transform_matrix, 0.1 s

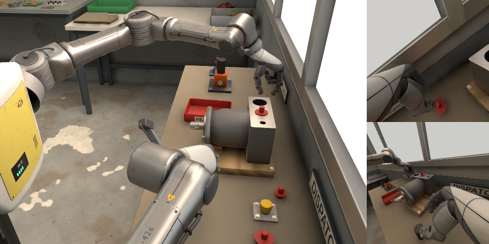R 537 -68 119, -18 68 -71, 97 26 0, 43, tips 14 21 134, 24 80 135, 6 81 135, -11 81 131. L 828 308 107, -1 0 -100, -98 18 1, 13, tips 15 -31 134, 17 -71 135, 7 -47 80, -11 -43 71. Base. Camera 506 -654 595, 3 85 -53, 100 -4 -1
right matrix: -0.183 0.966 -0.184 0.537 0.685 0.260 0.681 -0.068 0.705 -0.002 -0.709 0.119; gripper: 0.043; thumb: 0.014 0.021 0.134; index: 0.024 0.080 0.135; middle: 0.006 0.081 0.135; ring: -0.011 0.081 0.131
left matrix: -0.177 -0.984 -0.006 0.828 -0.984 0.177 0.001 0.308 0.000 0.006 -1.000 0.107; gripper: 0.013; thumb: 0.015 -0.031 0.134; index: 0.017 -0.071 0.135; middle: 0.007 -0.047 0.080; ring: -0.011 -0.043 0.071
base: 0.000 0.000 0.000

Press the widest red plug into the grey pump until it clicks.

right matrix: -0.183 0.966 -0.185 0.538 0.685 0.260 0.680 -0.068 0.705 -0.002 -0.709 0.119; index: 0.025 0.081 0.135; middle: 0.006 0.080 0.135
left matrix: -0.176 -0.984 -0.004 0.831 -0.984 0.176 0.003 0.317 -0.002 0.004 -1.000 0.097; thumb: 0.015 -0.030 0.134; middle: 0.007 -0.047 0.079; ring: -0.011 -0.044 0.071
